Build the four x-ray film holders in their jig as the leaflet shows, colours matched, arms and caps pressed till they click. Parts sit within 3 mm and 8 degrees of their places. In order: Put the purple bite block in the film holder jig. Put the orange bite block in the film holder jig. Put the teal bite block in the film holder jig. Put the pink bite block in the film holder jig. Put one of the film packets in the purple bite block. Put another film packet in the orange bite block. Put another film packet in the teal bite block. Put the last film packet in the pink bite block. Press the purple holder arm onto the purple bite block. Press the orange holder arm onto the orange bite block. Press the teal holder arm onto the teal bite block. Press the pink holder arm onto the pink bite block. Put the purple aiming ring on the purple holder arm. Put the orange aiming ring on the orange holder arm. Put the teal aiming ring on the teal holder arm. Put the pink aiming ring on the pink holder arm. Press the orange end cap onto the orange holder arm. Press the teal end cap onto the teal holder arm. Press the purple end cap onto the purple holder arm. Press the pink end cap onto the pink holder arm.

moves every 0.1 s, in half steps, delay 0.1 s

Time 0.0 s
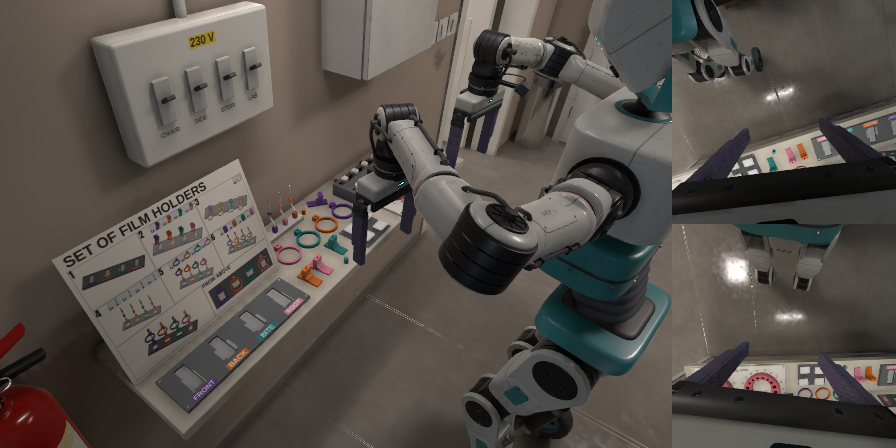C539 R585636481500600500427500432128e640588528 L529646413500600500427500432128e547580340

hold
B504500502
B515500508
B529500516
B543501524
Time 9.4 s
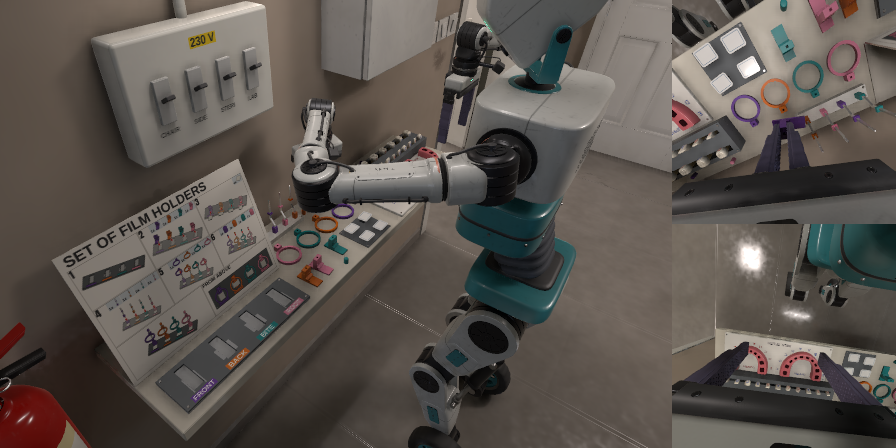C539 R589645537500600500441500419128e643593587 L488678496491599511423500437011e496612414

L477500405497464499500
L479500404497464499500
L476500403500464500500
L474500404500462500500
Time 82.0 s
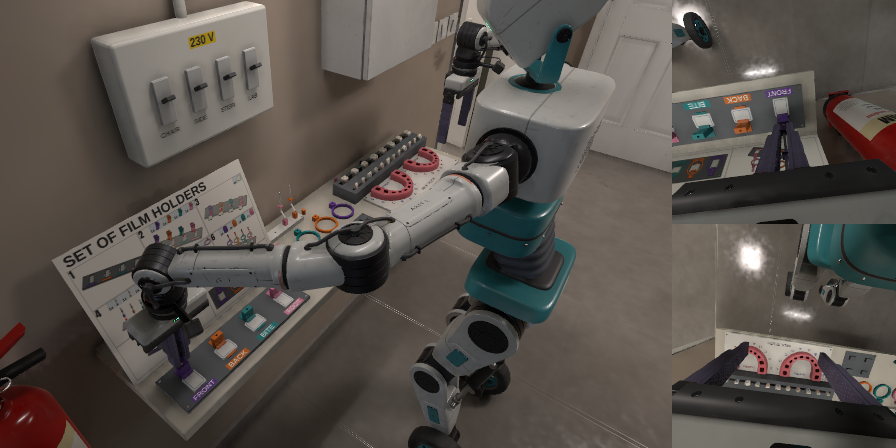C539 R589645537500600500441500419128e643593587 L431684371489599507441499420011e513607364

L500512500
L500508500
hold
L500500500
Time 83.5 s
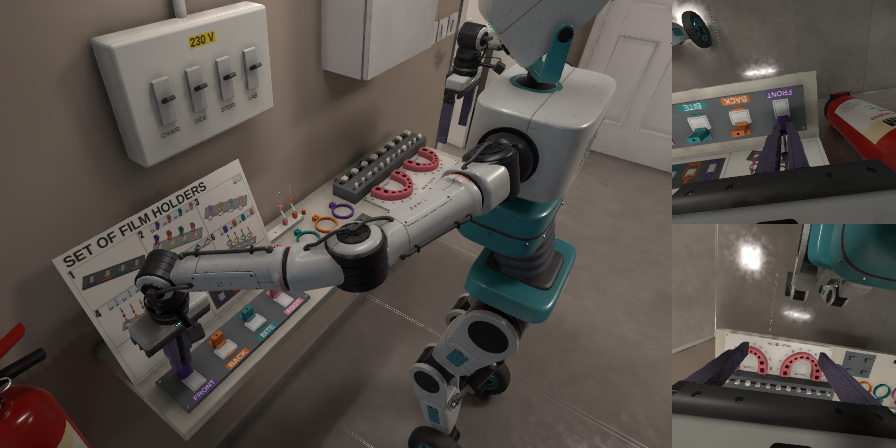C539 R590646537500600500441500419128e643593587 L431686371488599508441499419011e512608365

L500502500
L500496500
hold
hold
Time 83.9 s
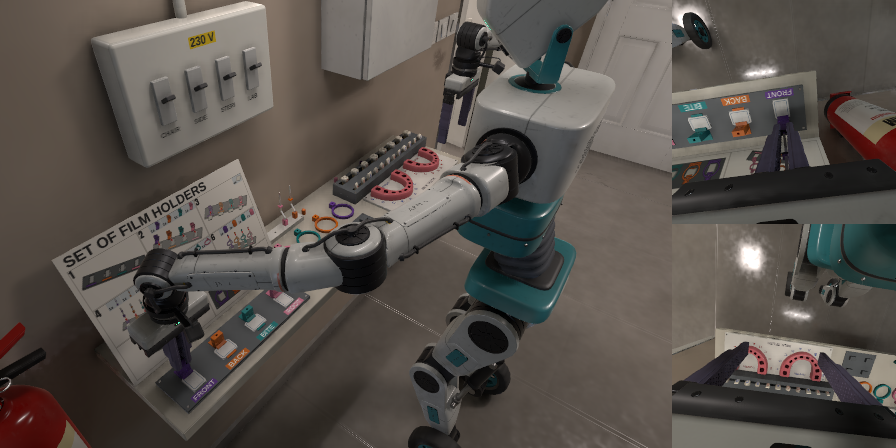C539 R589645537500600500441500419128e643593587 L431686371489599507441499420011e512608364

hold
hold
L500502500
L500502500500500500511
L500502500
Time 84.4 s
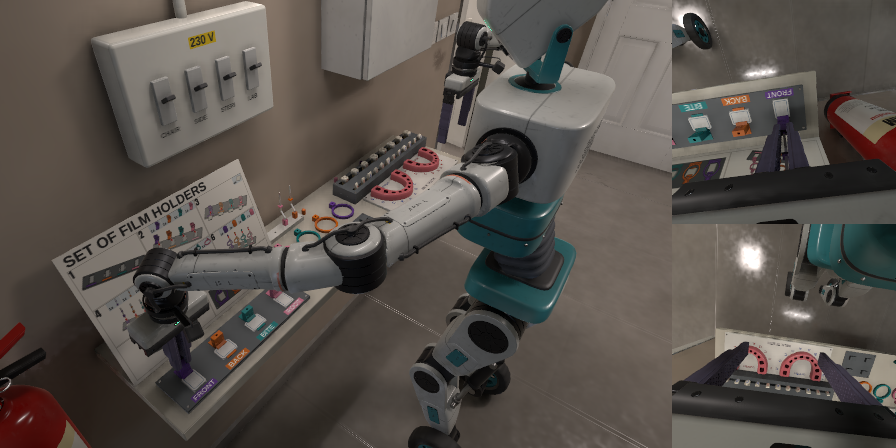C539 R589645537500600500441500419128e643593587 L431686371489599507441499420011e512608365

hold
hold
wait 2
L502500499
L511496491
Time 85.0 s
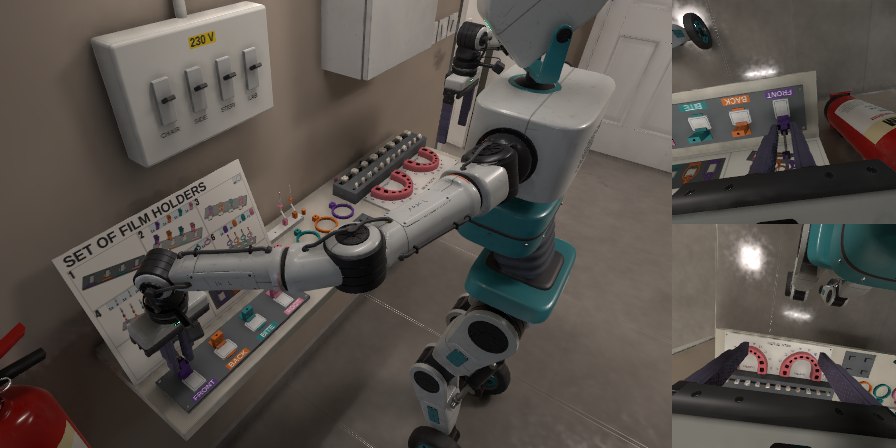C539 R589645537500600500441500419128e643593587 L431686371489599507441499420022e512608364

L521488485
L532470479
L539456487
L541462527
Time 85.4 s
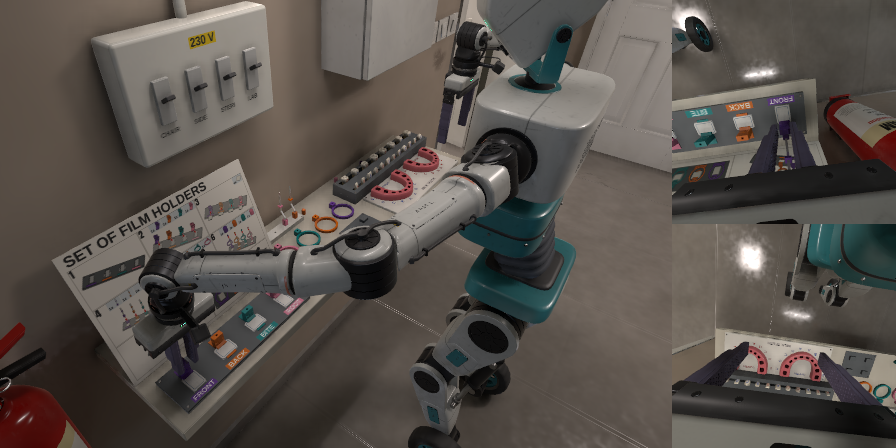C539 R589645537500600500441500419128e643593587 L436682368489599507441499420022e519604357

L541478571
L543492593
L544498595
L544500595
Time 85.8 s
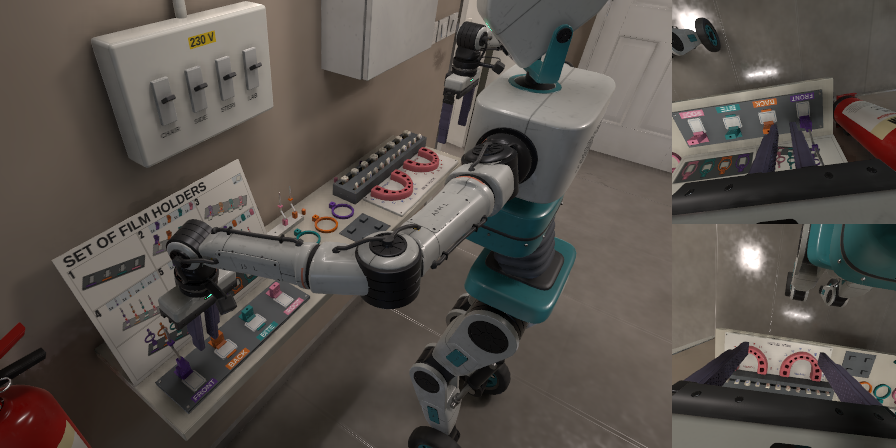C539 R589645537500600500441500419128e643593587 L444677380489599507441499420022e523602353

L543500598
L543500598
L544500595502500499500
L544500595
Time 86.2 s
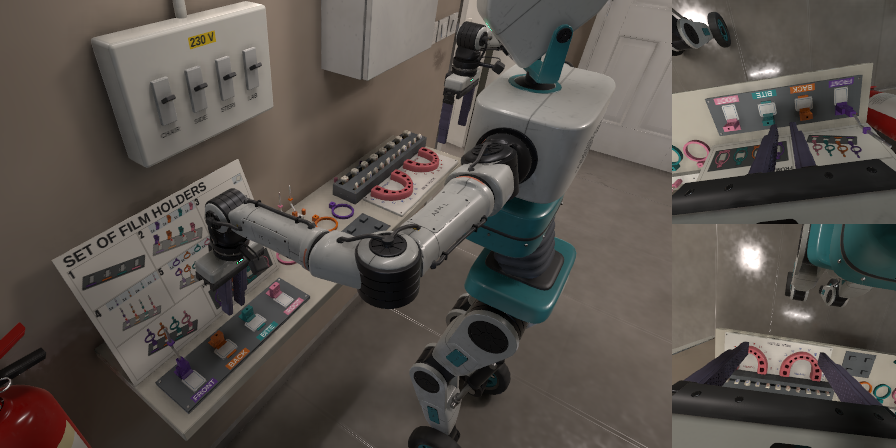C539 R589645537500600500441500419128e643593587 L454677404489599507441499419022e521603355

L542502596
L542502596
L544500595502500499500e466506533
L544500595e467504538
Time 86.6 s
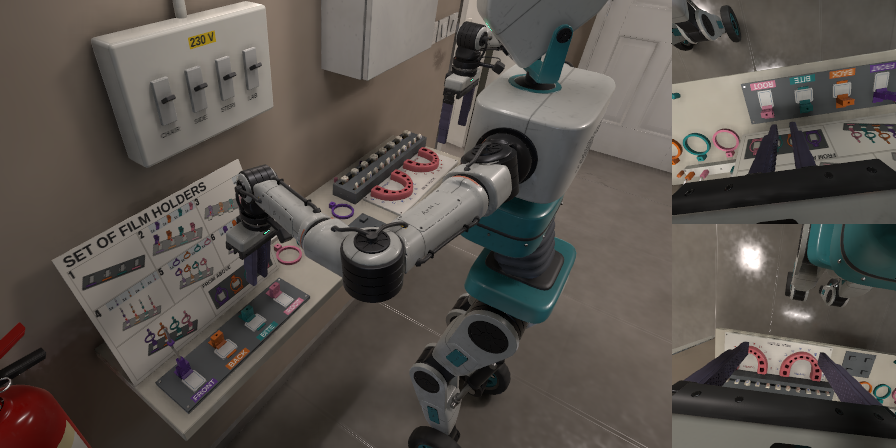C539 R589645537500600500441500419128e643593587 L464677425489599507441499419022e515605361

L542498596
L544502595
L544500595
L544500595
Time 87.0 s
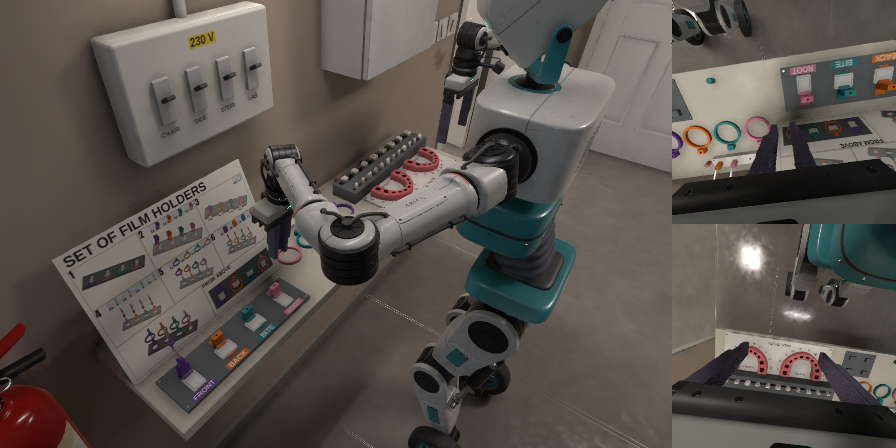C539 R589645537500600500441500419128e643593587 L473677446489599507441499419022e506608373

L539502595
L529512597e466510577
L515524598
L509532599
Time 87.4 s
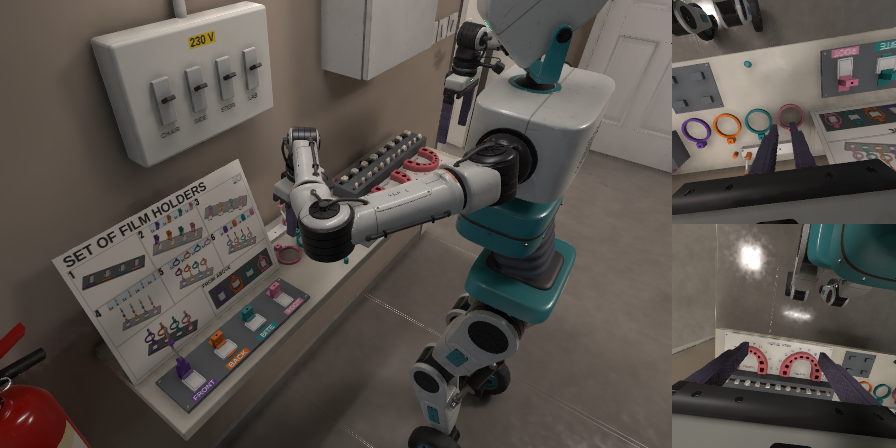C539 R589646537500600500441500419128e643593587 L480679467489599507441499419022e499611391

L508538597
L507536591503500501500
L503532581
L496526558
